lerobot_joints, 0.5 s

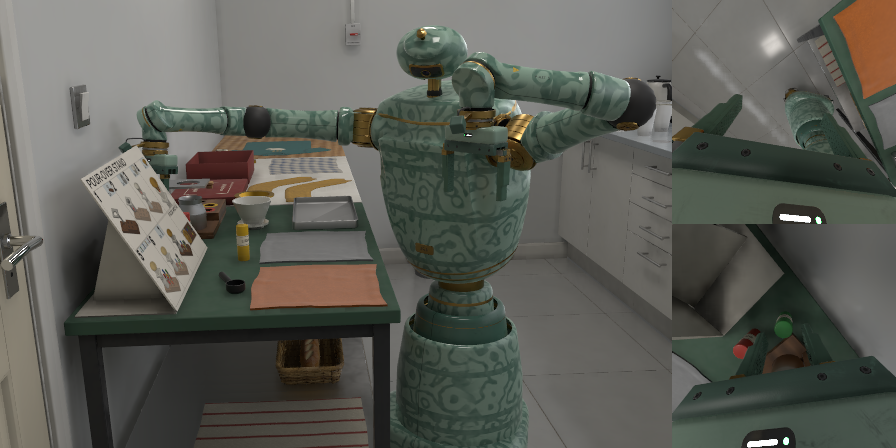R joints 110 47 -88 47 126 -107 14, 658 -470 111, 14 6 -99, 34 -94 0, 48. L joints 159 68 -122 118 158 -122 89, 418 332 214, 0 0 -100, 0 -100 0, 110. Torso joints 204. Base. Camera 1487 1091 492, -66 -71 -25, -73 69 -2
{"right_j1.pos": 110.0, "right_j2.pos": 47.4, "right_j3.pos": -88.3, "right_j4.pos": 47.3, "right_j5.pos": 126.2, "right_j6.pos": -107.3, "right_j7.pos": 14.3, "right_grip.pos": 44, "left_j1.pos": 159.1, "left_j2.pos": 67.6, "left_j3.pos": -121.9, "left_j4.pos": 118.1, "left_j5.pos": 157.8, "left_j6.pos": -122.0, "left_j7.pos": 88.9, "left_grip.pos": 100, "t1.pos": 204.4, "forward.pos": 0.0, "left.pos": 0.0, "turn_left.pos": 0.0}

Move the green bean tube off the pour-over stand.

{"right_j1.pos": 105.8, "right_j2.pos": 46.8, "right_j3.pos": -87.5, "right_j4.pos": 46.5, "right_j5.pos": 123.6, "right_j6.pos": -102.2, "right_j7.pos": 11.5, "right_grip.pos": 44, "left_j1.pos": 159.1, "left_j2.pos": 67.6, "left_j3.pos": -121.9, "left_j4.pos": 118.1, "left_j5.pos": 157.9, "left_j6.pos": -122.0, "left_j7.pos": 88.9, "left_grip.pos": 100, "t1.pos": 204.3, "forward.pos": 0.1, "left.pos": -0.2, "turn_left.pos": 0.0}
